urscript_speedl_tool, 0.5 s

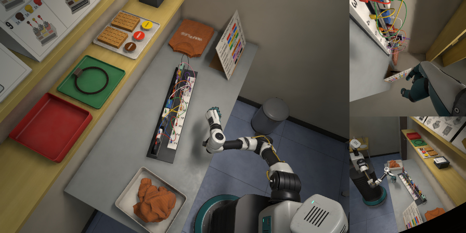R 269 1144 608, 57 48 67, -65 -23 72, 14, tips 15 27 125, 15 67 125, 6 44 74, -10 40 66, -21 39 59. Base. Camera 1352, 2 89 45, 100 -2 0

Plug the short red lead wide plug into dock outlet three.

speedl(in_tool([-0.021, -0.002, 0.027, 0.07, -0.14, 0.02]), a=5)
rq_move(217)
set_thumb([0.000, 0.000, 0.000])
set_index([0.000, 0.000, 0.000])
set_middle([0.000, 0.000, 0.000])
set_ring([0.000, 0.000, 0.000])
set_little([0.000, 0.000, 0.000])
set_base([0.000, 0.000, 0.000])
